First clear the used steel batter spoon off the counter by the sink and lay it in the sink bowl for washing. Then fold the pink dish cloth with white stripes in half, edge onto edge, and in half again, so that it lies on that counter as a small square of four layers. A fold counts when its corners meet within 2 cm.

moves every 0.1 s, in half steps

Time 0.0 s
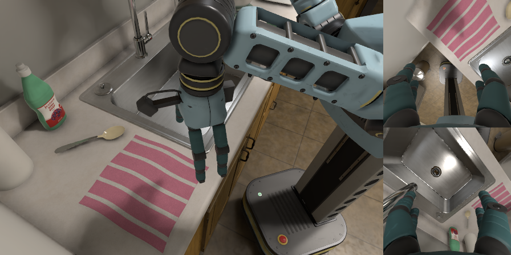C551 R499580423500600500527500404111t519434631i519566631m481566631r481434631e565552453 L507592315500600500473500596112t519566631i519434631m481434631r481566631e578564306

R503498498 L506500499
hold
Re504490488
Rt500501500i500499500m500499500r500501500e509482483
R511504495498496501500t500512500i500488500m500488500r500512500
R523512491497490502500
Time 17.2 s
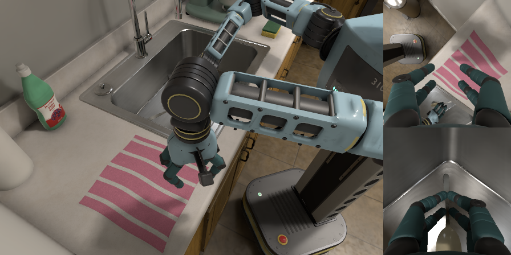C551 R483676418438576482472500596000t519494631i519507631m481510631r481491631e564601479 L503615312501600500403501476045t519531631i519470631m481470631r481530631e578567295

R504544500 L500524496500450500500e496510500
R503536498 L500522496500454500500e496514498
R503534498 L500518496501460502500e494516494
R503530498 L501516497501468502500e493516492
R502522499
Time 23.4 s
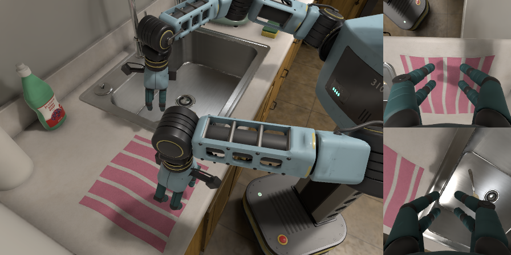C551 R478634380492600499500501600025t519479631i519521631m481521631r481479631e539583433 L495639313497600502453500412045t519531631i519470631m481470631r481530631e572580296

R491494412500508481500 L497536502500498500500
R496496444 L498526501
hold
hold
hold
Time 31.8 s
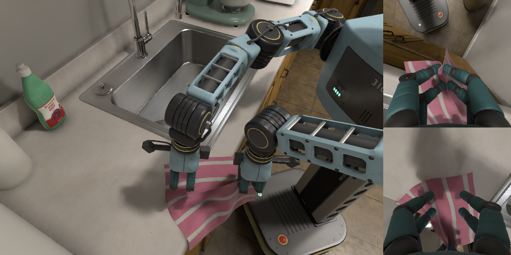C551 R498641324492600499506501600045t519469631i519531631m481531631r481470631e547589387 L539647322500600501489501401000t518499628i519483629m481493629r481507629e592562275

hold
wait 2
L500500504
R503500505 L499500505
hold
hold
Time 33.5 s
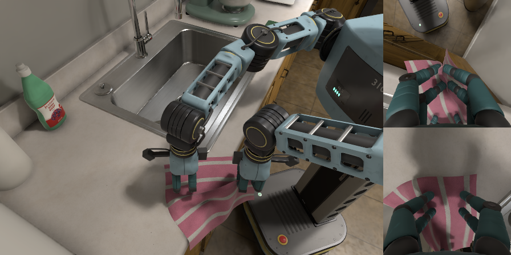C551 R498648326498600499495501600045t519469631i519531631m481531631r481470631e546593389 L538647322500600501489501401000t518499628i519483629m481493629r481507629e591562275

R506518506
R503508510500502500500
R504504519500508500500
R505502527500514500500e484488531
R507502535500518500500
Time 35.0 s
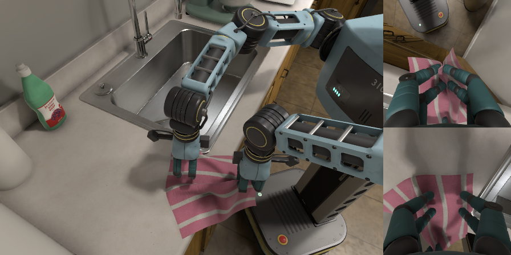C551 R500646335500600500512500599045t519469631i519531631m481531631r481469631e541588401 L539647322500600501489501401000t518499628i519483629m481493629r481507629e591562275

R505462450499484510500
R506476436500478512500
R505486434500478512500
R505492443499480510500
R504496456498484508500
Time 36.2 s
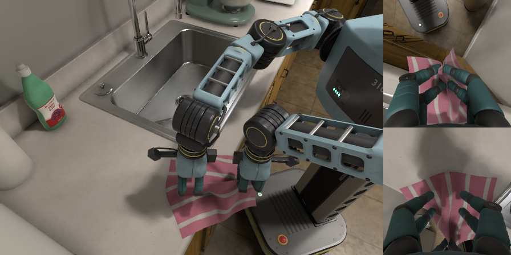C551 R501641321492600498496501600045t519469631i519531631m481531631r481469631e548589386 L539647322500600501489501401000t518499628i519483629m481493629r481507629e591562275

R503530501502500499500
R504544500
R503548501
R503542501502500499500
R502532503
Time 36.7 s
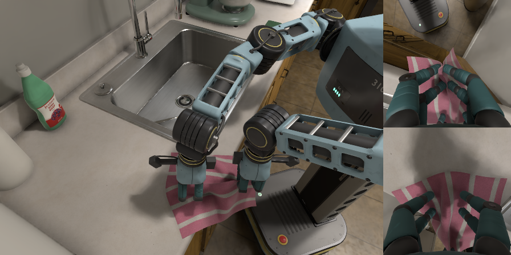C551 R501648320493600499496501600045t519469631i519531631m481531631r481469631e549592384 L539647322500600501489501401000t518499628i519483629m481493629r481507629e591562275

R502522503
Rt500505500i500495500m500495500r500505500
R504508502
R504506502t500505500i500494499
Rt500505500i500494499m500496500r500505500
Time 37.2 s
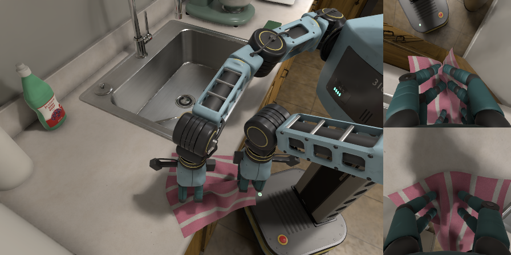C551 R501650321493600499496500600037t519474631i519527631m481528631r481472631e549594384 L539647322500600501489501401000t518499628i519483629m481493629r481507629e591562275

R501504502t500505500i500495500m500496500r500505500
Rt500505500i500496500m500496500
Rt500505500i500496500m500496500r500505500
Rt500505500i500495500m500496500r500505500
R502502503t500505500m500496500
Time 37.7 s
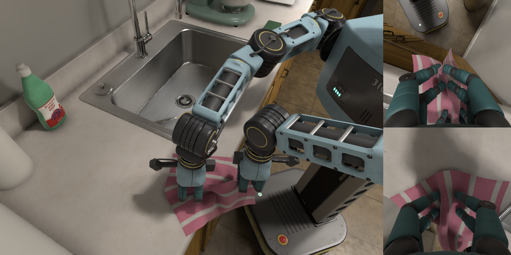C551 R501650320493600499496500600022t519481631i519520631m481524631r481477631e549594384 L539647322500600501489501401000t518499628i519483629m481493629r481507629e591562275

Rt500505500i500496500m500501500r500504500
Rt500505500i500496500r500504500
Rt500505500i500496500r500504500
R502504503t500505500i500496500r500504500
Rt500505500i500496500r500504501
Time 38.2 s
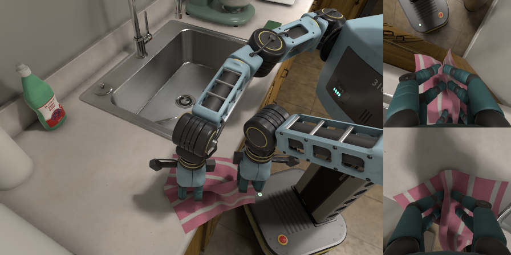C551 R501650320493600499496500600009t519489631i519514631m481524630r481482630e549594384 L539647322500600501489501401000t518499628i519483629m481493629r481507629e591562275

R502502503t500505500i500496500
Rt500505500i500496500r500504501
R502504503t500505500i500495500r500504500
Rt500505500i500495500m500501501r500504500
Rt500506500i500495500r500504501
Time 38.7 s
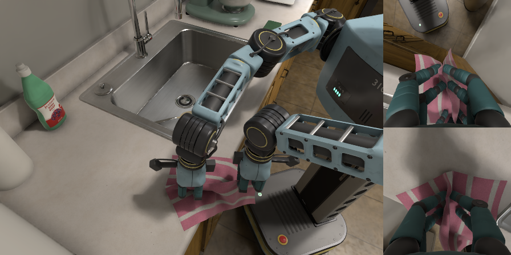C551 R501650320493600499496501600000t519494632i519511632m481524630r481488631e549594384 L539647322500600501489501401000t518499628i519483629m481493629r481507629e591562275

R502502503i500493499r500504500
Rt500502499i500497499r500504501
R502504503t500502498r500504500
Rr500504500
Rr500504500
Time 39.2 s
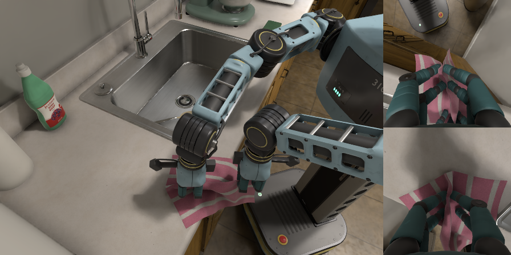C551 R501650320493600500496500600000t519495632i519511633m481524631r481494631e549594384 L539647322500600501489501401000t518499628i519483629m481493629r481507629e591562275

Rr500504501
R502502503r500504501
Ri500496498m500499500r500500501
Rt500513493i500480490m500483495r500513492
R502504503t500523486i500466479m500468486r500525481
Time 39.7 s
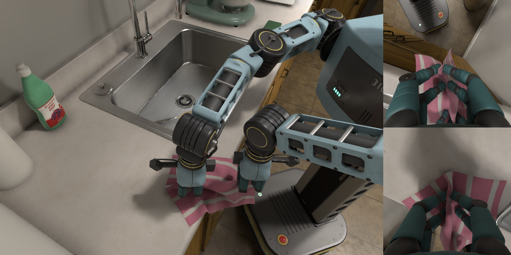C551 R501650320493600500496500600000t519495632i519511632m481521630r481500630e549594384 L539647322500600501489501401000t518499628i519483629m481493629r481507629e591562275

Rt500529480i500458468m500462478r500532471
Rm500465479r500530473
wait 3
R501504502
hold
hold
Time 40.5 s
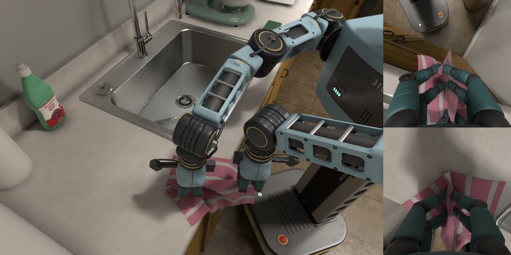C551 R501651320493600500496500600000t519495632i519511632m481517629r481502628e549594384 L539647322500600501489501401000t518499628i519483629m481493629r481507629e591562275

R502502503
hold
hold
R501504502
hold
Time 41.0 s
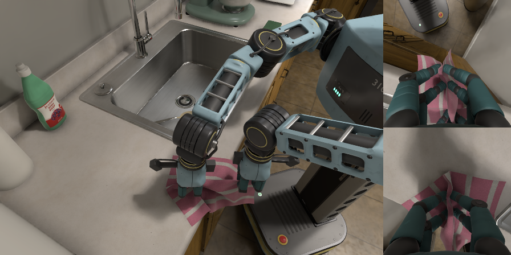C551 R501651320493600500496500600000t519495632i519511632m481517629r481502628e549594384 L539647322500600501489501401000t518499628i519483629m481493629r481507629e591562275

hold
hold
hold
R502494503497500499500 L501488502496498500500
R500482504493500500500 L499476503493498500500
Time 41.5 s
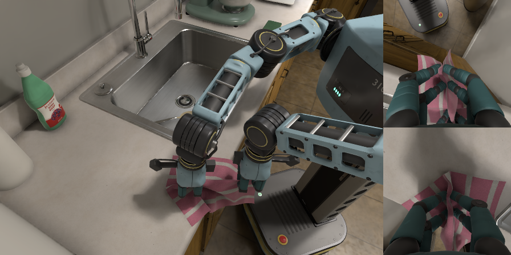C551 R501651320493600500496500600000t519495632i519511632m481517629r481502628e549594383 L539647322500600500489500401000t518499628i519483629m481493629r481507629e591562275

R497458507490500499500 L497456502489496502500
R494436509487502501500 L494442501487496501500
R485414509479506501500r500529474 L486426499479498501500
R474406511473510502500 L475416494473500502500
R457404514468516501500 L459414490467504504500
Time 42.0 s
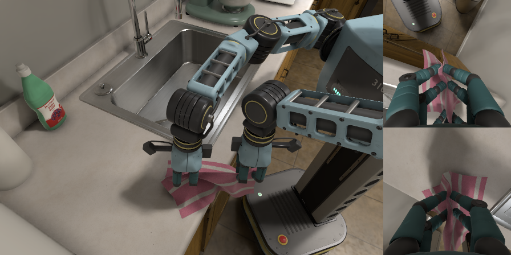C551 R499640321493599490499510600000t519495632i519511632m481517629r481502628e546588390 L536636321500600491491491401000t518499628i519483629m481493629r481507629e592557280

R447412516463520501500 L445418487464508503500
R438434517463524501500 L436438483464514506500
R433454517463528504500 L429458480462518507500
R430474516463530504500 L423476477462522511500
R428486516464530506500 L419486474462524511500
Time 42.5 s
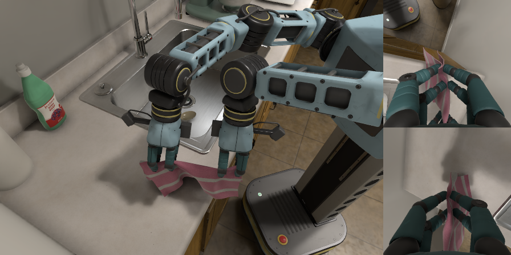C551 R485627323488594467515535593000t518495632i519511632m481517629r481503628e543585398 L523624317494594466482465408000t518499628i519484629m481493629r481507629e588555292

R425494515462532507500 L416494474463526513500e462528546
R425498515463532508500 L413498473465528512500e461534540
R427502514466532509500 L412502471466530514500e462540530
R428502513468530510500 L412504471469532514500e463544520
R435504512471528510500 L421506473471530513500e470542516
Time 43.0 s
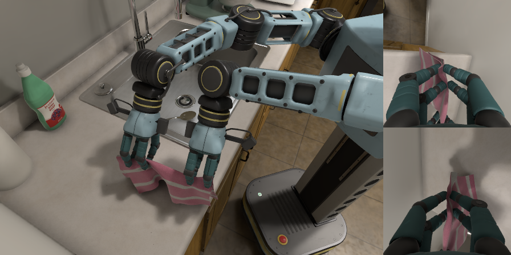C551 R470627325475583450531555577000t518495632i519511632m481517629r481503628e540588405 L506624311480584449470445422000t518499628i519484629m481493629r481507629e581561299

R443504511476526510500 L429506475475528513500
R454502509480522510500 L444504480478524511500
R466502506484516508500 L456504485484518508500e484526508
R480502505 L472502489490512506500e488520503
R492500502495506503500i500459469 Le492516498
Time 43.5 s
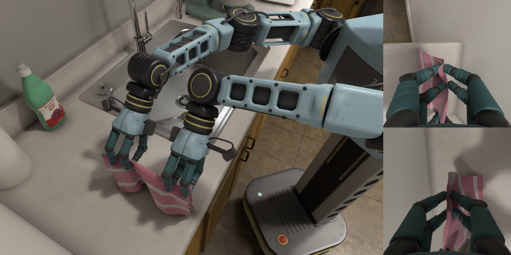C551 R462627326466576444537565566000t518495632i519510632m481517629r481503628e538591407 L495624307469576443463435433000t518499628i519484629m481493629r481507629e578566301

hold
hold
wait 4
L503500498
R504498500
hold
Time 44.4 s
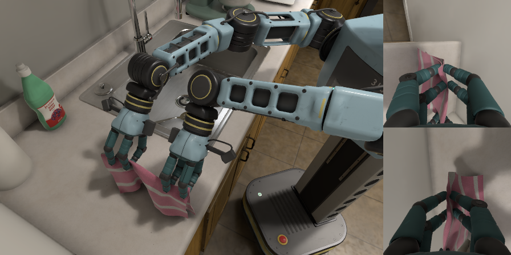C551 R462627326465575445537566566000t518495632i519510632m481517629r481503628e538591408 L495625307468575443463434434000t518499628i519484629m481493629r481507629e577567300

hold
R504500500
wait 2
R508498509502498499500 L509500506502500499500
R514496519502498496500 L512500516503500498500
R521492534508498493500 L521502531509500495500
R528492546510498489500 L529508543512500493500
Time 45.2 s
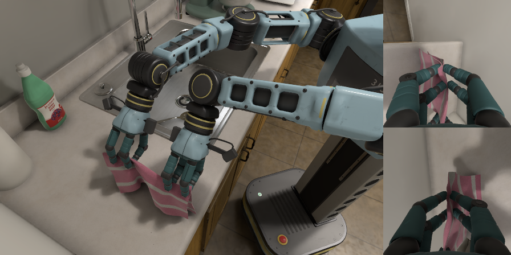C551 R462627327466576445537565566000t518495632i519510632m481517629r481503628e538590410 L496625308469576443463435433000t518499628i519484629m481493629r481507629e578566300

R534502556515498486500 L535518554517500490500
R540518562518498484500 L538530559521500488500
R541532564519498486500 L540540562521500488500
R541544564518498487500 L539548561519500489500
R539552565516498488500 L539552561517500490500
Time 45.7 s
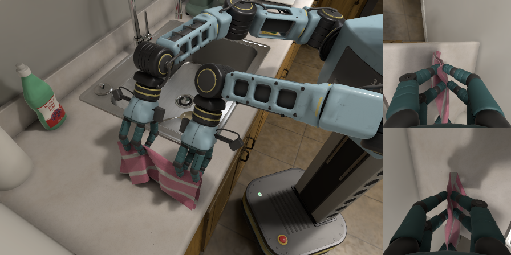C551 R468630337473584453541555573000t518495632i519511632m481517629r481503628e537588420 L502630319474584452459446427000t518499628i519484629m481493629r481507629e577567301

R538556563514498489500 L537554557515500491500
R538560559514498492500 L535556554512500493500
R535562554512500493500 L532556549510500494500
R531560547 L528554542
R527556540507500496500 L523548535507500496500
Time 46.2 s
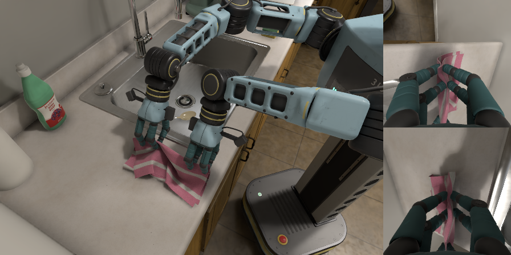C551 R475641349477589460544546577000t518495632i519511632m481517629r481503628e537590431 L508640330478589460457454422000t518499628i519484629m481493629r481507629e575571303

R521546531 L518540526
R518536522505500497500t501528481m500466480r500529475 L514530519t500480486i500533481
R513522513t501518487i500469480m500474487r500518485 L512520512504500500500t500489492i500525488m500523485r500477485
Rt501498496i500492494m500491497r500495498 Lt500509500i500508498m500502497r500498497
Rt501484500i500510499m500505502r500477503 Lt500522503i500495502m500486502r500514502
